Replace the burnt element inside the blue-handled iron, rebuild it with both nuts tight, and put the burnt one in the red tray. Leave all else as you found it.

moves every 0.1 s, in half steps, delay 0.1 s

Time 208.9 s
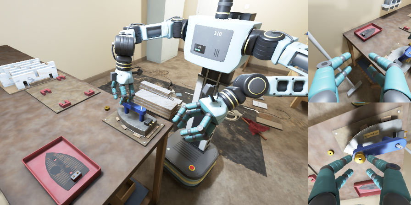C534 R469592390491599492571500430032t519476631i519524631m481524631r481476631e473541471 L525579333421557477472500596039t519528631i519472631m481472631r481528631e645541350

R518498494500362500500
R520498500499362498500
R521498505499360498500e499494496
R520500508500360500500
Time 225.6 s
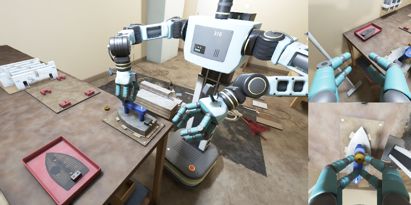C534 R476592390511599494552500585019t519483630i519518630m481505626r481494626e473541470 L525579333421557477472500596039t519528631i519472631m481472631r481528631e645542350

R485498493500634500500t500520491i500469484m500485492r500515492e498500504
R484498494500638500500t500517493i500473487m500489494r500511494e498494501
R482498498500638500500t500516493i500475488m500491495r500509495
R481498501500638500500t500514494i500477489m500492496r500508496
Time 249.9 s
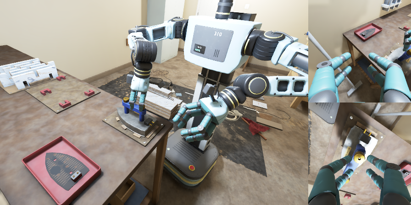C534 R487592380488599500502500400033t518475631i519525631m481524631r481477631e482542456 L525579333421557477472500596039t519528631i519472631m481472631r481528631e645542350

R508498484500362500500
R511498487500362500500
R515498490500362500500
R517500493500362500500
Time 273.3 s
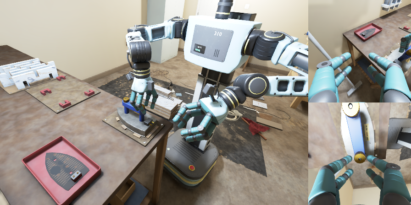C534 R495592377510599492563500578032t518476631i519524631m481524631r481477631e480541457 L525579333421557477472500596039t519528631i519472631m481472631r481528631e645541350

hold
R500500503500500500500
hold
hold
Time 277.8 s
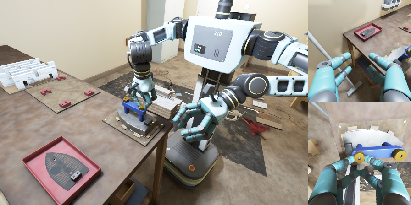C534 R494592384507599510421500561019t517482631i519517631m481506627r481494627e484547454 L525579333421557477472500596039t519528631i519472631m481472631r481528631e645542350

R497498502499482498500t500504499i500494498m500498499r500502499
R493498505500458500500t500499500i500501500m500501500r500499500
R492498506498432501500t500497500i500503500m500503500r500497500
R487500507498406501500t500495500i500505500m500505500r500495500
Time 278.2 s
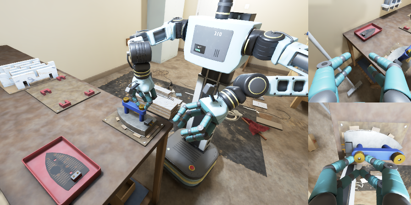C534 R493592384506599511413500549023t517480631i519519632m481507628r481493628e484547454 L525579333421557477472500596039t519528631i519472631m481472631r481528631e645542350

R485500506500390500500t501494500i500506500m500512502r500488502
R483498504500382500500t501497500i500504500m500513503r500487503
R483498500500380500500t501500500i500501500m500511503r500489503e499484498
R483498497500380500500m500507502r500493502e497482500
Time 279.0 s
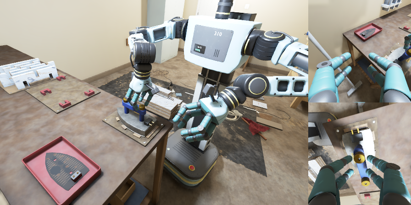C534 R488592383491599508434500425032t518476631i519524632m481523631r481477631e483543454 L525579333421557477472500596039t519528631i519472631m481472631r481528631e645541350

R493498490500386500500m500501500
R497500492500420500500
R498500497500458500500
hold
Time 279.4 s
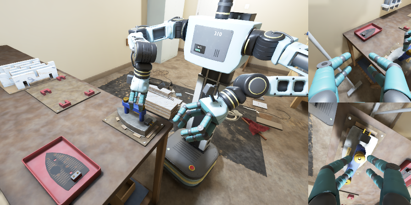C534 R487592380488599502488500401032t518476631i519524632m481524631r481476631e482542455 L525579333421557477472500596039t519528631i519472631m481472631r481528631e645541350

hold
hold
R501498504499502498500t500505500i500494499m500495500r500505500
hold
R501498504499504498500t500505500i500494500m500495500r500505500
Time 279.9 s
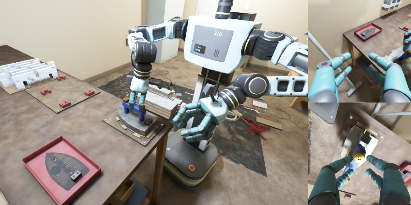C534 R487592380488599501491500400027t518479631i519522631m481522631r481478631e482542455 L525579333421557477472500596039t519528631i519472631m481472631r481528631e645541350

R501498504500512500500t500502500i500498500r500502500
R501498509500538500500t500515494i500477490m500477490r500522490
R504498512500570500500t500530484i500457472m500459473r500541473
R507498517500602500500t500537475i500450456m500455459r500545460e507504493
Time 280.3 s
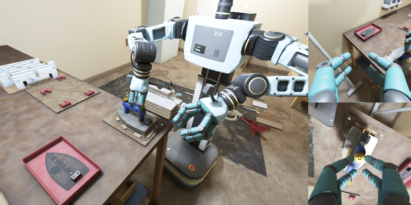C534 R487592381488599502483500401021t518481631i519519631m481514630r481485630e482542455 L525579333421557477472500596039t519528631i519472631m481472631r481528631e645541350

R510498517500616500500t501533479i500454462m500468472r500532472e507502493
R508498514500590500500t501532481i500454465m500469475r500531475
R504496509500550500500t502531482i500455466m500470476r500530477
hold
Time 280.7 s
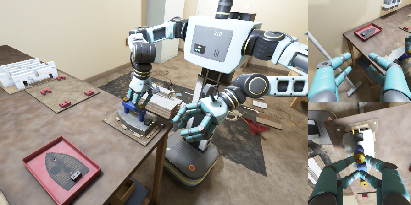C534 R488592383492599508429500430018t517483630i519517630m481505625r481495625e483543455 L525579333421557477472500596039t519528631i519472631m481472631r481528631e645541350

R501498504500506500500i500455467m500470477
Rt502530483i500456468m500471478r500529478
Ri500456469
Rt501523489i500465479m500477485r500522485
Rt500508497i500487495m500492496r500508496
Rt500499500i500501500m500501500r500499500
Rt500497500i500503500m500503500r500497500
Rt501495500i500504500m500504500r500496500
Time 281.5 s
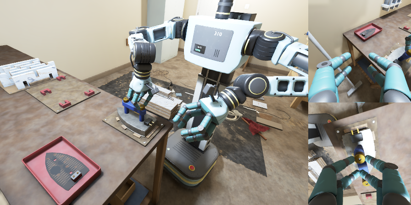C534 R488592383492599509426500433021t517482630i519519631m481506627r481494626e483543454 L525579333421557477472500596039t519528631i519472631m481472631r481528631e645541350

R500498503t501487501i500512500m500517503r500483503
Rm500519504r500481504
Rt501494500i500507500m500517503r500483503
Rt501499500i500502500m500511502r500489502
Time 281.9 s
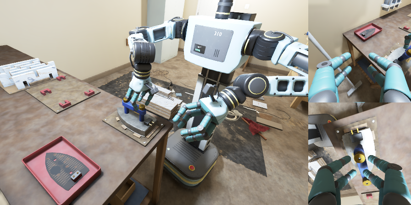C534 R488592383492599509426500433042t518471631i519528631m481519629r481481629e483543454 L525579333421557477472500596039t519528631i519472631m481472631r481528631e645541350

hold
hold
hold
R500498503m500501500r500499500
R500486503
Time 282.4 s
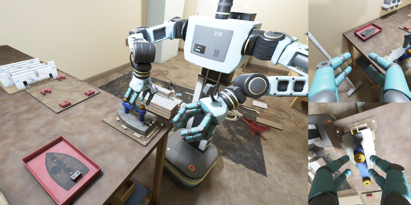C534 R488592383492599509426500433045t519470631i519531631m481530631r481471631e483543454 L525579333421557477472500596039t519528631i519472631m481472631r481528631e645541350

R499470506
R498448511494504499500
R492434523486510498500
R483438544471520494500
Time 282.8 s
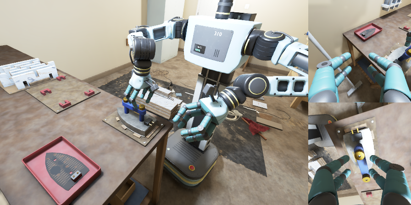C534 R488588383492599508425500434045t519470631i519531631m481530631r481470631e482541455 L525579333421557477472500596039t519528631i519472631m481472631r481528631e645541350

R473450569457530491500
R467462585447538488500
R465466592442540487500
R466472590442540485500
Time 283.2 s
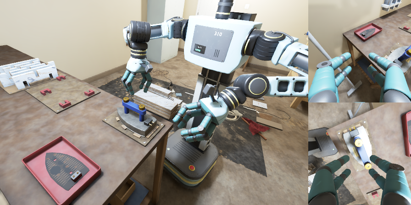C534 R484579392496599487416489447045t519470631i519531631m481530631r481470631e472542473 L525579333421557478473500596039t519528631i519472631m481472631r481528631e645541350

R468476589443538482500e486514687
R468482589444536476500
R466486590443534472500
R465488589442532470500
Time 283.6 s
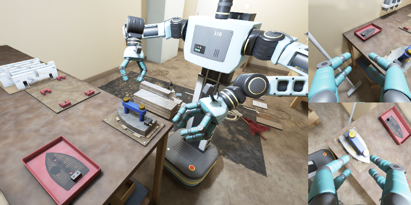C534 R478574406498589454405484473045t519470631i519531631m481530631r481470631e468545505 L525579333421557478473500596039t519528631i519472631m481472631r481528631e645542350

R468490587445530471500
R474492573453524475500
R481494556462518481500
R486496532477512489500
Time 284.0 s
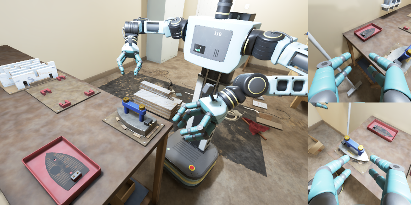C534 R473572420501569428400496494045t519470631i519531631m481530631r481470631e479538536 L525578334421557477473500596039t519528631i519472631m481472631r481528631e645542350

hold
hold
hold
hold
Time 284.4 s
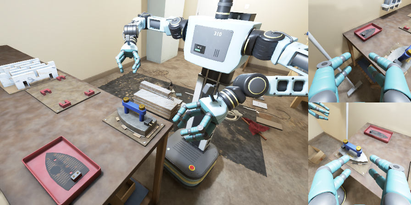C534 R471571424500562421400500500045t519470631i519531631m481530631r481470631e484533543 L525579333421558477472500596039t519528631i519472631m481472631r481528631e645542350

hold
hold
R503498500
hold
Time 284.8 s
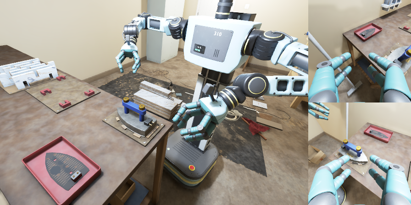C534 R471571424500562421400500500045t519470631i519531631m481530631r481470631e484533543 L525578333421558477472500596039t519528631i519472631m481472631r481528631e645542350

hold
hold
R504500502
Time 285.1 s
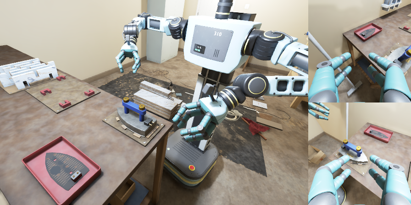C534 R471571424500562421400500500045t519470631i519531631m481530631r481470631e484533543 L525579333421558477472500596039t519528631i519472631m481472631r481528631e645542350

done
